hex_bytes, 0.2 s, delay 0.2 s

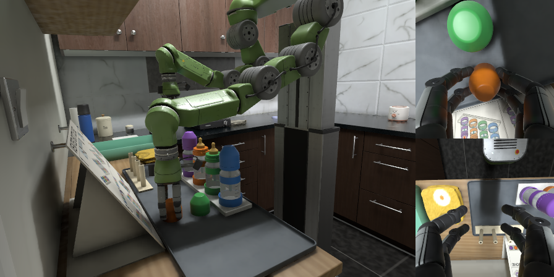R -159 134 1031, 0 100 0, 48 0 -88, 56, tips 19 -36 147, 18 36 147, -18 36 147, -18 -37 147. L -114 327 595, 0 100 0, 11 0 -99, 34, tips 19 24 145, 18 -25 146, -18 -25 145, -18 25 146. Base. Camera 354, -1 22 98, 100 5 0

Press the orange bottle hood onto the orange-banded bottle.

8008008008008008008D680080080080080080080080080080080080084077F6CC801803847E1D8008008008007F28128007ED811800800800800800800
